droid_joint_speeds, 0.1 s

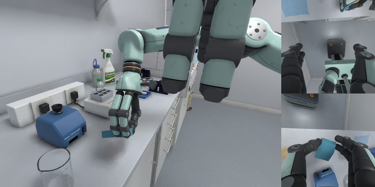R joints -11 65 11 44 -30 95 -100, 712 58 1011, -17 43 -88, 2 90 44, 39, tips 0 -31 177, 15 30 178, -15 31 178. L joints -19 16 1 80 -55 110 76, 536 189 1265, 0 0 -100, 0 -100 0, 152, tips 0 92 177, 15 -91 178, -15 -91 178. Torso joints 528. Camera 530 399 1290, 36 -85 -38, -91 -41 5

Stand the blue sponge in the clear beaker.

[0.12, 0.03, 0.10, -0.13, 0.33, 0.00, 0.42, 0.76, 0.000, 0.000, 0.000, 0.000, 0.000, 0.000, 0.000, 0.000, 0.000, 0.00, 0.00, 0.00, 0.00, 0.00, 0.00, 0.00, 0.00, 0.000, 0.000, 0.000, 0.000, 0.000, 0.000, 0.000, 0.000, 0.000, 0.000]
